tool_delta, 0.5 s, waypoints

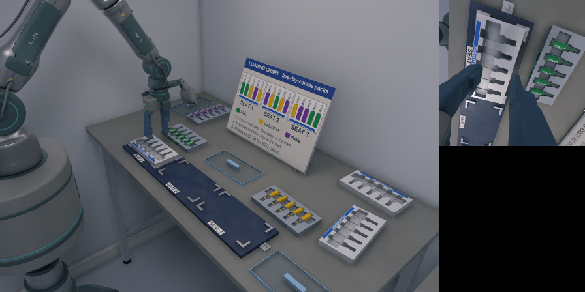R -211 632 1156, 1 100 0, 78 -1 62, 53. Base. Camera 718, 0 52 86, 100 1 0

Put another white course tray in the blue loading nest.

R500500494500500500500
